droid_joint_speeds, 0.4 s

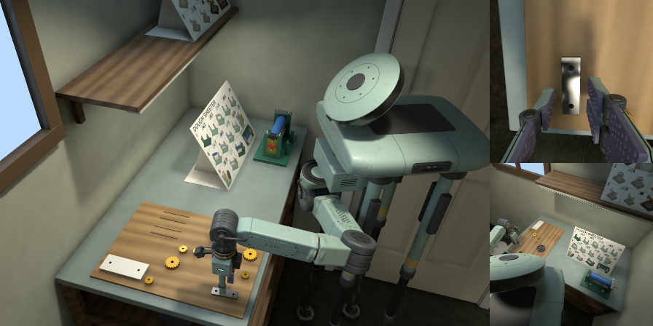R joints -94 105 74 106 71 101 4, 580 287 59, 0 0 -100, -33 -94 0, 35. Torso joints 586. Base. Camera 653 1026 1082, -13 -78 -61, -99 14 3

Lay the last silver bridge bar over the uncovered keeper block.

[-0.01, -0.08, 0.10, 0.08, 0.10, -0.09, -0.01, 0.71, 0.000, 0.000, 0.000, 0.000]
